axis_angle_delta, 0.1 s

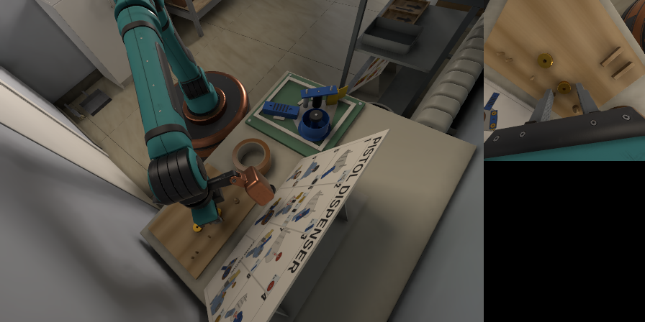R 727 -430 36, 0 0 -100, -84 54 0, 44. Camera 971 -441 605, -43 25 -87, 75 63 -19

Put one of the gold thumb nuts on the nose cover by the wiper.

position: 0.0 0.0 -1.1; rotation: -0.25 -0.92 0.31 0.1
